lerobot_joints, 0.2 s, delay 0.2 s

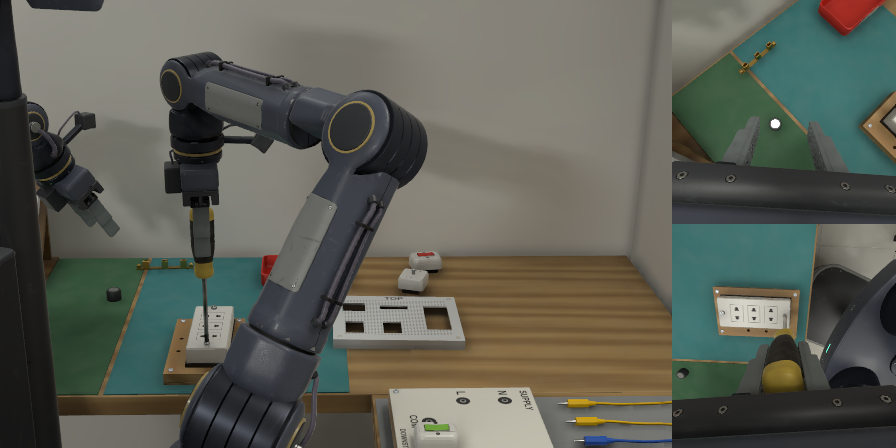R joints -2 27 58 91 -33 92 -53, 351 -17 204, 1 1 -100, -89 -46 -2, 29. L joints 64 24 79 102 139 -49 -3, 511 240 144, 49 -25 -84, -45 -89 0, 50. Torso joints 394. Base. Camera -839 -609 726, 89 30 -35, 32 -95 0
{"right_j1.pos": -2.1, "right_j2.pos": 26.5, "right_j3.pos": 57.9, "right_j4.pos": 91.3, "right_j5.pos": -32.6, "right_j6.pos": 92.3, "right_j7.pos": -53.3, "right_grip.pos": 26, "left_j1.pos": 64.1, "left_j2.pos": 23.5, "left_j3.pos": 78.6, "left_j4.pos": 102.1, "left_j5.pos": 138.8, "left_j6.pos": -48.8, "left_j7.pos": -3.4, "left_grip.pos": 46, "t1.pos": 393.9, "forward.pos": 0.0, "left.pos": 0.0, "turn_left.pos": 0.0}

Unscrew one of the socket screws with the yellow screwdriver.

{"right_j1.pos": 4.8, "right_j2.pos": 33.0, "right_j3.pos": 71.2, "right_j4.pos": 91.6, "right_j5.pos": -38.7, "right_j6.pos": 96.3, "right_j7.pos": -102.4, "right_grip.pos": 0, "left_j1.pos": 64.1, "left_j2.pos": 23.5, "left_j3.pos": 78.7, "left_j4.pos": 102.1, "left_j5.pos": 138.9, "left_j6.pos": -48.8, "left_j7.pos": -3.5, "left_grip.pos": 46, "t1.pos": 393.7, "forward.pos": 0.0, "left.pos": 0.0, "turn_left.pos": 0.0}
